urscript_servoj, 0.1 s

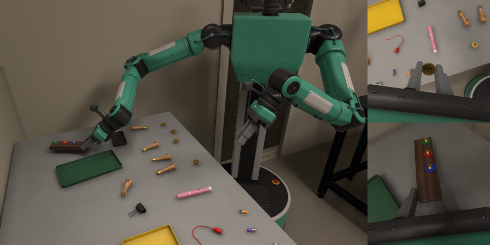R joints 18 68 -32 89 -162 84 100, 523 -727 39, 12 -76 -64, -99 -16 1, 43. L joints 59 5 -49 87 -126 85 154, 655 -110 208, 24 -51 -82, -97 -13 -21, 24. Torso joints 666. Camera 1377 -167 642, -87 -15 -47, -17 99 0
servoj([0.3220, 1.1812, -0.5569, 1.5513, -2.8295, 1.4673, 1.7382]) # right
rq_move(155) # right
servoj([1.0213, 0.0915, -0.8503, 1.5210, -2.2014, 1.4897, 2.6888]) # left
rq_move(200) # left
set_torso([0.666])

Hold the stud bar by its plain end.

servoj([0.3373, 1.2286, -0.5472, 1.6434, -2.7733, 1.5032, 1.6614]) # right
rq_move(178) # right
servoj([1.0212, 0.0817, -0.8560, 1.5110, -2.2080, 1.4829, 2.6903]) # left
rq_move(223) # left
